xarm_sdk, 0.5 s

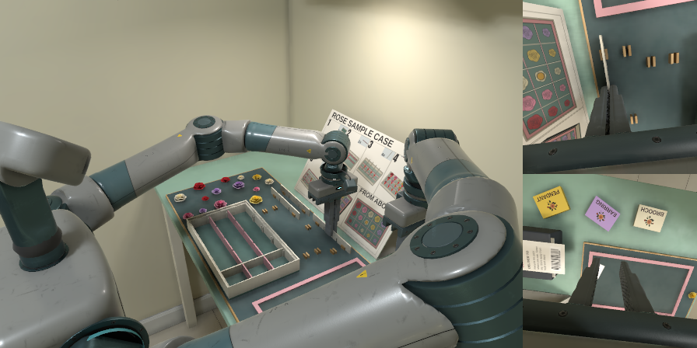R 627 -256 173, 0 0 -100, -99 13 0, 34. L 724 57 33, 0 0 -100, -99 14 0, 2. Base. Camera 76 -582 727, 48 73 -49, 82 -57 -5
right.set_servo_cartesian([627.1, -256.4, 172.6, -179.7, 0.2, -97.6])
right.set_gripper_position(224)
left.set_servo_cartesian([724.2, 56.5, 33.0, -180.0, 0.0, -98.2])
left.set_gripper_position(14)
base.move(0.0, 0.0, 0.0)

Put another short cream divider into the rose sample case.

right.set_servo_cartesian([627.1, -256.3, 172.7, -179.7, 0.2, -97.6])
left.set_servo_cartesian([719.8, 58.0, 76.2, -180.0, 0.0, -93.8])
left.set_gripper_position(0)
